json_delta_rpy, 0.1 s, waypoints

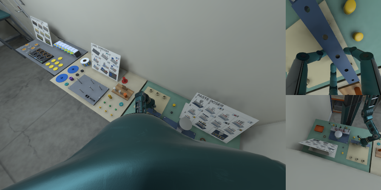R 422 -102 52, -1 0 -100, 14 99 0, 48, tips 0 -28 151, 34 20 153, -26 15 151. Base. Camera 96 -8 902, 48 -6 -87, -12 -99 0

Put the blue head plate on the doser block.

{"arm": {"position": {"x": -35.9, "y": -13.1, "z": 57.9}, "rotation": {"roll": 0.0, "pitch": -0.5, "yaw": -0.5}, "grip": 0.23, "thumb": {"thumb_x": 0.0, "thumb_y": 5.7, "thumb_z": -1.8}, "index": {"index_x": -13.2, "index_y": -7.1, "index_z": -4.4}, "middle": {"middle_x": 5.7, "middle_y": -3.5, "middle_z": -2.2}}}
